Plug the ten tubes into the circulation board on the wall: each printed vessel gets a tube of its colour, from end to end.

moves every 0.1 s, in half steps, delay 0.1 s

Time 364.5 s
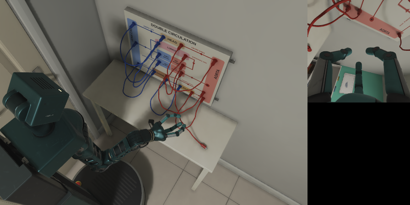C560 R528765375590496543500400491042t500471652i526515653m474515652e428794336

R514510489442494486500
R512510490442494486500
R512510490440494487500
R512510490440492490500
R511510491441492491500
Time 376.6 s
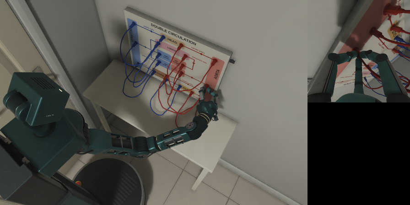C560 R561756416505510599401513503008t500487651i510506650m489506650e479772346

Rm504497498
hold
Rt500503499
Rt500500499i499499499m502499499
R498500501t500495501i505503501m496502501
Rt500491502i509505502m492505502
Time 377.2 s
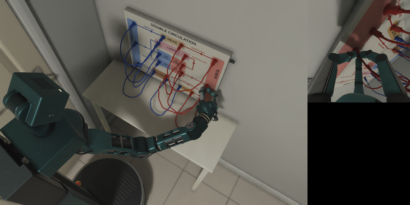C560 R561755416505510599401513503010t500486651i511506651m489507651e479771346

Ri509505502m491505502
R502500499m494503501
R505498493t500498500m498501500
R512496483
R514494470
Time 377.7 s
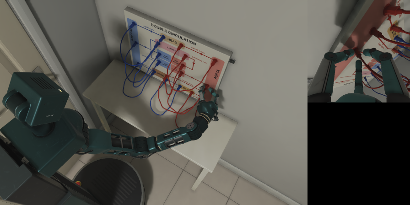C560 R561755415504510599401513503028t500478653i519511653m481511652e479771346

R514494450
R508494431
R499492413
R485488406
R462484412503498500500
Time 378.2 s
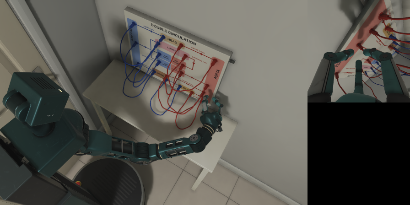C560 R563754398505510599401513503028t500477653i519511653m481511652e481771339

R440480423506498501500
R421482438507498502500
R410486453505496503500t500498500i502501500m498501500
R402492469505496503500t500496500i503502500m497502500
R398496480507498505500t500497500
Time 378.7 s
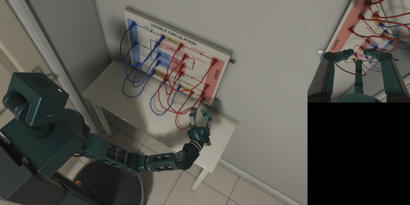C560 R542749380503506600401511503032t500475653i521512653m479512652e466782329

R395500495508498506500
R394500509508498506500
R397500525506498508500
R401500537505498509500
R407502547504496507500
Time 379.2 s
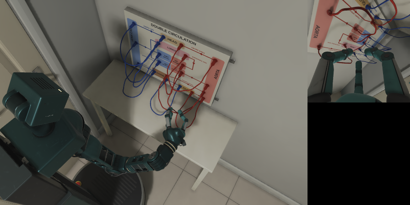C560 R517749382504501600400505503035t500474653i522513653m478513652e448790331

R412504556504496507500
R419508566505496509500
R427512572503496510500
R435518579503496510500
R443522582503496510500
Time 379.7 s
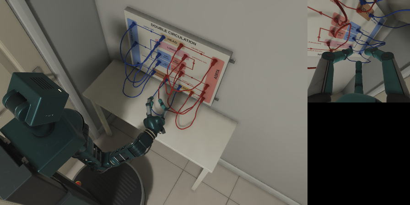C560 R495751399501498600400497501035t500474653i522513653m478513652e428794335

R457524589504498507500
R473522594
R499516597503500500500
R526508595
R543502591
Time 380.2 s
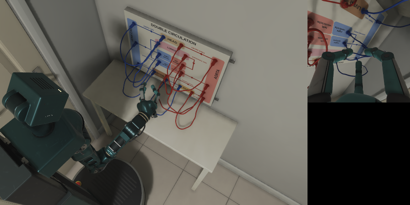C560 R489756426499495600400493499035t500474653i522513653m478513652e426794337

R551498585500500500500
R546498576
R538498565
R527500553
R520498538
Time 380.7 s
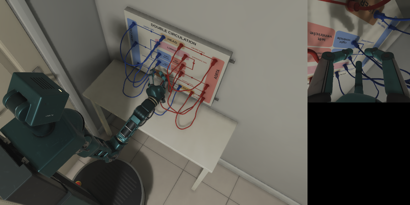C560 R499756444499494600400493498035t500474653i522513653m478513652e438791348

R511500520
hold
R500500500
hold
hold
R500500513t500503500i497498500m502499500
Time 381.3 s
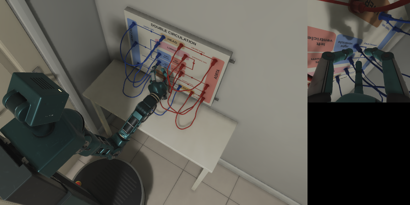C560 R500756448499495600400493499035t500474653i522513653m478513652e441790351

R497500525t500506500i495497500m504498500
R494498528i495497500
R495498522t500506500i494497499m504498500
R496500514t500506500i494497499m504498500
R498500507t500506500i495497500m504498500
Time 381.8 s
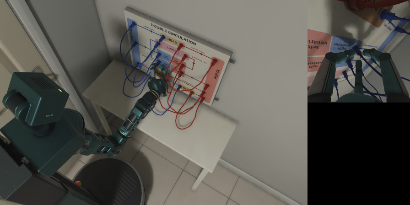C560 R500756453499495600400493499024t500480653i517510653m481511652e442789354

Rt500506500i496498500m504498500
Rt500506500i496498500m504498500
Rt500500499m504497500
Ri499500499m504497500
Ri500500499m505497500
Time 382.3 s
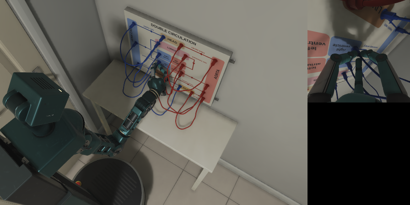C560 R499756454499495600400493499011t500486653i512507653m488507653e442789355

Rm505497500
R501500502m505497500
R501500504t500502499i497498499m503498498
R504502507t500505498i493496496m506496495
R505502509t500506498i491495496m508495495
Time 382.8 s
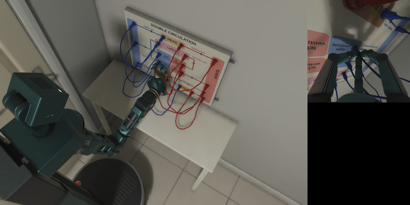C560 R499755454499495600400493499009t500486652i513507653m492505653e442789355

R506504511t500506498m508495495
R509504514i492495496
R508504516t500504498i493496496m507496496
R510506518i493496497
R512508521
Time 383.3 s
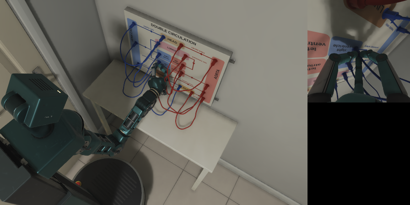C560 R500755455499494600400493499007t500488651i511506652m491505652e443789356

R512508524
hold
R511508522
R507506515
R502504509
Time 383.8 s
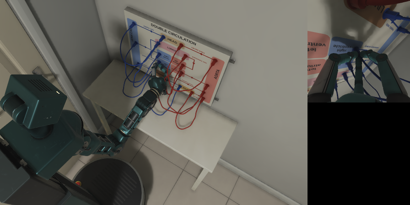C560 R500755455499494600400493498006t500489651i511507652m491505651e443788356

R498502501
R496500498
R496500498
Ri492495496m509495496
hold
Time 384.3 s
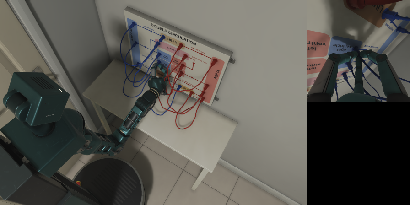C560 R500755455500495600400493499007t500487652i511506652m492505652e442789355

Rt500505498
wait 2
R496500498
R495500497
R493500495
R494500492
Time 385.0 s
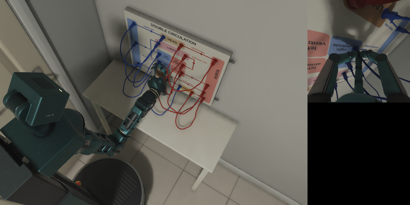C560 R500755454500495600400493499007t500487652i511506652m492505653e442789355

hold
hold
R497498497
R498498501t500502499i496498497m504498497
R500500500t500495500i503502499m495503499
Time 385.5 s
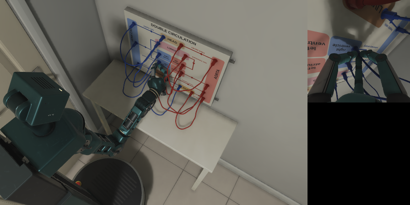C560 R500756454500495600400493499007t500487652i511507653m492505653e442789355

R500500500t500490501i508505500m489506500
R502500499t500490500i509505500m488507500
R505500493i506504501m492505501
R509500482t500498500
R509502470
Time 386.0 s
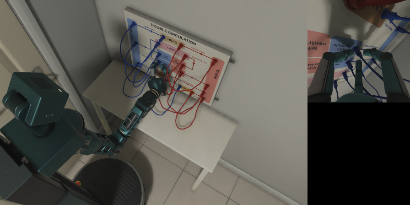C560 R500756453499495600400493499030t500476652i520512653m480512653e442789354

R499502454
R483502439
R469500424
R459498418
R453496414
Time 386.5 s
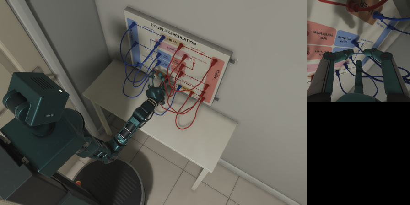C560 R497756438500495600400493499030t500477652i520512653m480512653e437792346

R453492414t500497500i502501500m498501500
R462484412t500492500i507504500m493504500
R473476411t500490500i509505500m491505500
R491474420500496500500
R507476432501490502500
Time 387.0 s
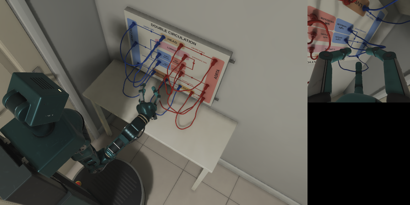C560 R487751412499495600400493499049t500467652i528516653m472516653e422794334

R514480450501486502500
R515486462500484500500
R513490471499484498500
R508492478499488498500
R503496487500494500500
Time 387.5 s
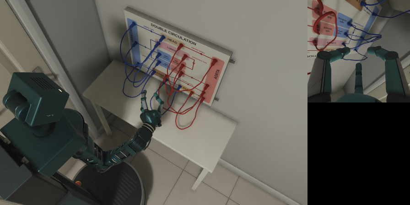C560 R489748403487495599401493487051t500466652i529517653m470517653e430793336

hold
hold
hold
hold
hold
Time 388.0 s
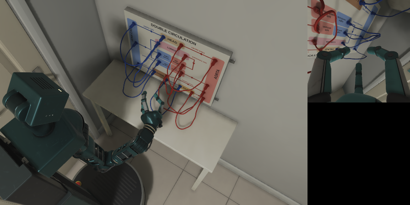C560 R489748402486495599401492485051t500466652i529517653m470517653e432793336

hold
hold
hold
hold
hold
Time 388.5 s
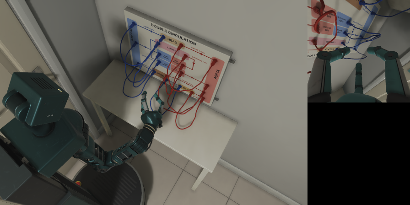C560 R490748402486495599401492485051t500466652i529517653m470517653e432793336

done
